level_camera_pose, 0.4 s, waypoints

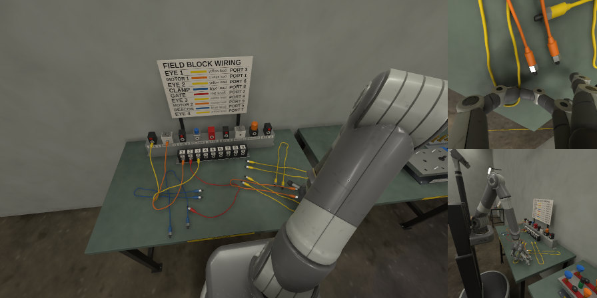R 388 797 373, 15 98 11, 62 -19 76, 0, tips 0 -16 158, 30 100 174, 0 3 159, -30 100 174. Base. Head -8 47. Camera 815, 0 73 68, 100 0 0
R597699343515598511562481576000t500500500i500500500m500500500r500500500 B500500500 E500500

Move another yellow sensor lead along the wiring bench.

R597696343519597515561476575000t500515491i500497501m500479484r500498501 B500500499
